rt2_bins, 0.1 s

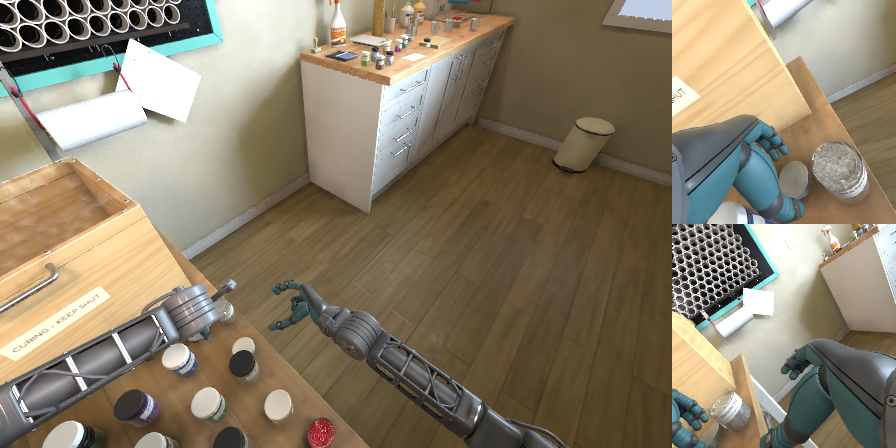R 609 22 41, 21 90 -38, 97 -23 0, 81, tips 15 -1 124, 24 95 126, 7 95 126, -10 40 66. L 613 213 35, 0 0 -100, -69 -73 0, 62, tips 14 -8 124, 23 -86 125, 6 -85 125, -10 -40 65. Base. Camera 238 -22 677, 67 -19 -71, -28 -96 0

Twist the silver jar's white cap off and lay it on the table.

0 128 128 128 128 128 128 40 128 128 128 128 128 128 128 128 128 128 128 128 128 128 144 128 128 128 89 128 128 128 128 128 128 128 128 128 128 128 128 128 128 128
